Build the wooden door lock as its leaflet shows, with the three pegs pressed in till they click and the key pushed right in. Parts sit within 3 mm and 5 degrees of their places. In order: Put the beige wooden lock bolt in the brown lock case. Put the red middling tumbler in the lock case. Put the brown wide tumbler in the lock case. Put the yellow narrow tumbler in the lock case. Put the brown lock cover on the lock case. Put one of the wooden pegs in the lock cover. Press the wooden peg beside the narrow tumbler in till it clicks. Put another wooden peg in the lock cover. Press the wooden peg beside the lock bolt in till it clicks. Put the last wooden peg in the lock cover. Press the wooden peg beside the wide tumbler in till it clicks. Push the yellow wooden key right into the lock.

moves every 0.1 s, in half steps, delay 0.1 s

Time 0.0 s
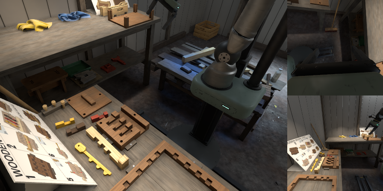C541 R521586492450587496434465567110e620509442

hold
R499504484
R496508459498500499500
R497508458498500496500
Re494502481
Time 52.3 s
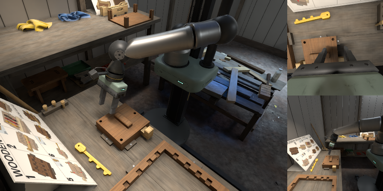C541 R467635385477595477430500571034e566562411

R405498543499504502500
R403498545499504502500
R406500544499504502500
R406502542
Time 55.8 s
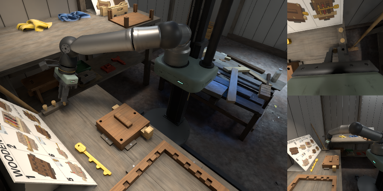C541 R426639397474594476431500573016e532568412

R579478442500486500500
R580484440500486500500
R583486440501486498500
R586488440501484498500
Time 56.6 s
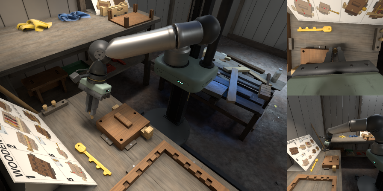C541 R463632371480594472417500556016e563561411

R584490438500484500500
R582494442498486499500e552504504
R575498447498486499500
R556510459500490500500
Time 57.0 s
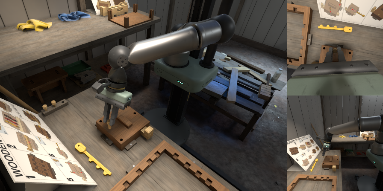C541 R482630358484594469411500546016e574562412

R534518475500494500500
R515520486
R504514495
hold
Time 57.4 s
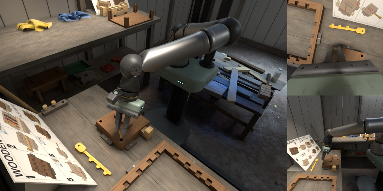C541 R489634353485594468409500542016e577564412

hold
hold
hold
R499506502
R499514502501500498500
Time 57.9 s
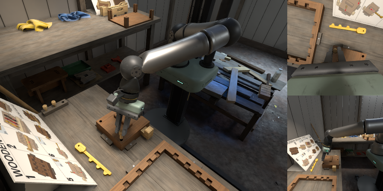C541 R488634353485594468409500542016e577564412

R500520500
R500524500
R502526501
R500524500
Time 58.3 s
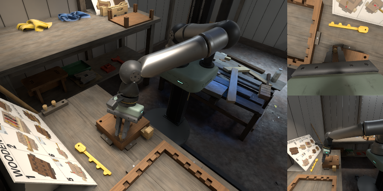C541 R488639353486594469409500542016e576566411

R500518500
R500516500500500500510
R500512500500500500506
hold
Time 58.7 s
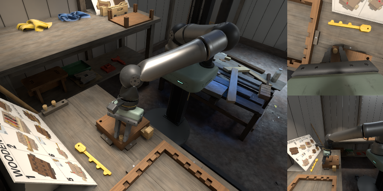C541 R488643353486594469409500542021e576567410

hold
hold
R500490500
R500482500
R497478500
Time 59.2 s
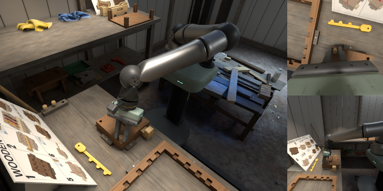C541 R488641353486594469409500542022e576566410

R494480501
R485486504
R478496506
R484508505
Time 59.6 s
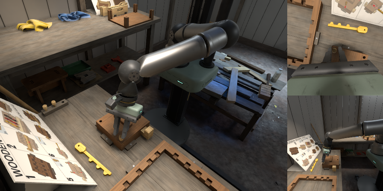C541 R486638354486594469409500542022e574565410

R493516502
R497520500
R500524500
R501528498
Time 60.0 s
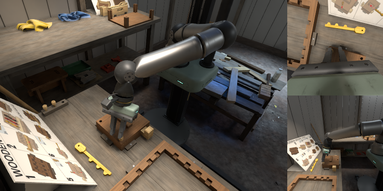C541 R484640354486594468409501542022e573566410

R501528498
R501524498
hold
hold
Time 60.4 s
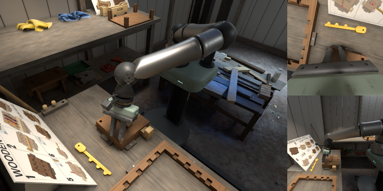C541 R484641354486594468409501542022e573566410

R495500504
R484478511503502500512
R455466529502508501500
R435470546502512501500
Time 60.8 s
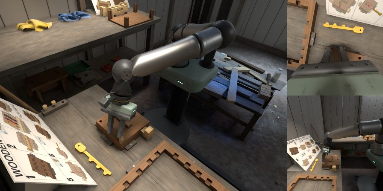C541 R478636359485594469411501546034e570564410

R421482555503514500500
R418488558501514498500
R415494559500516500500
R414498560502516501500
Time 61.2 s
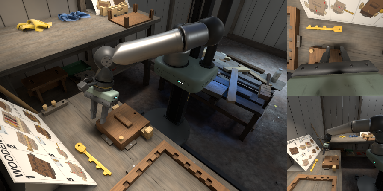C541 R462634370483594472416501554034e558563410

R413500562503516500500
R413500562500516500500
R413498562500516500500e432514504
R413500562500516500500
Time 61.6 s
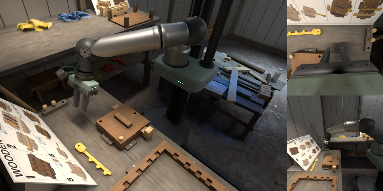C541 R440634385479595475424501565034e543565410

R413502559502516501500
R414500560502516501500
R417502557500514500500
R423508552499512502500
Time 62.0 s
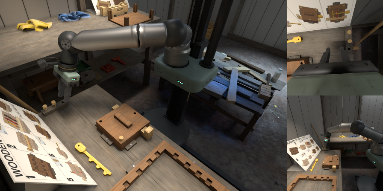C541 R423634397477595478431500573034e526568414

R442518534499510502500
R462524517500506500500
R481520506
R493512500
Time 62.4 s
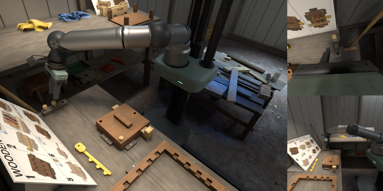C541 R413638402476595479435500576034e518572416

R500506497
hold
hold
hold
R497514498499502502500
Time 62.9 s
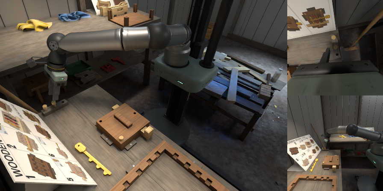C541 R413639401476595479435500576034e518572416

R492526497
R491530496
R492526497
R495520496
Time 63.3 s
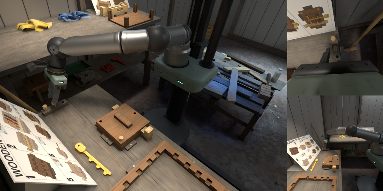C541 R412645400475594479436500577034e516576415

R495512496
R497506498
hold
hold
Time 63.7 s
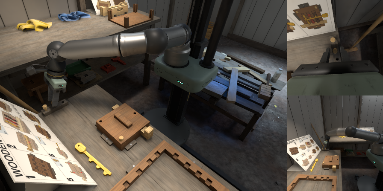C541 R411647400475594479436500577034e515577415

R500500500500500500466
hold
hold
hold
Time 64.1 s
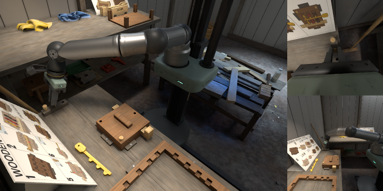C541 R411647400475594479436500577015e515577415

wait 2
R506478499
R517456498500498500500
R545454494500494500500
R570464490501492498500
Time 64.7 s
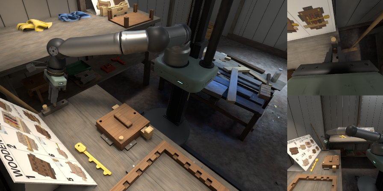C541 R414640400475594478435500576015e520572415

R585474487501490498500
R591480486501488498500
R594484486501488498500
R596488485501488498500
